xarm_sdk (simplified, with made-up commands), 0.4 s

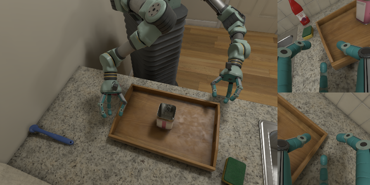R 510 -492 107, 73 -38 -57, -49 -87 -6, 63, tips 0 -40 146, 34 20 147, -34 20 147. L 681 -11 105, 58 -73 -36, -76 -64 10, 63, tips 0 40 146, 34 -20 147, -34 -20 147. Camera 878 -477 730, -54 19 -82, 44 89 -8
right.set_servo_cartesian([510.0, -491.9, 107.1, -174.3, -54.8, -34.4])
right.set_gripper_position(379)
right.move_thumb(0.0, -40.1, 146.4)
right.move_index(34.0, 20.0, 146.9)
right.move_middle(-34.0, 20.0, 146.9)
left.set_servo_cartesian([681.3, -10.6, 105.3, 164.8, -68.2, -35.5])
left.set_gripper_position(378)
left.move_thumb(0.0, 40.0, 146.4)
left.move_index(34.0, -20.0, 146.9)
left.move_middle(-34.0, -20.0, 146.9)

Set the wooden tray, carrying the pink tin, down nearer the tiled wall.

right.set_servo_cartesian([510.1, -489.1, 103.1, -180.0, -49.0, -37.3])
right.set_gripper_position(381)
right.move_thumb(0.0, -40.9, 146.6)
right.move_index(34.3, 20.3, 146.9)
right.move_middle(-34.2, 20.3, 146.9)
left.set_servo_cartesian([691.0, -14.5, 105.8, 167.3, -57.7, -37.4])
left.set_gripper_position(383)
left.move_thumb(0.0, 39.7, 146.2)
left.move_index(34.2, -20.2, 147.0)
left.move_middle(-34.2, -20.3, 147.0)
